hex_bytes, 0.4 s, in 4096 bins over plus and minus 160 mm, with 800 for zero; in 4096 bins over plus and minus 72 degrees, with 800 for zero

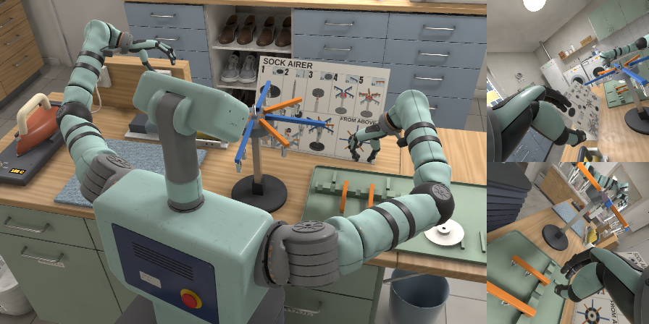R 272 834 1003, -1 100 1, -92 -1 39, 20, tips 12 23 104, 20 56 105, 5 55 105. L -282 664 1266, 49 84 -23, -87 43 -25, 48, tips 13 -9 104, 18 -70 105, 3 -70 105. Base. Camera 1879, -4 64 77, 100 7 0

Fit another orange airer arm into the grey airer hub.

7E469BB4680280E736C27800800800800800800800800800800800800800800800680800800800800800800800800800800800800
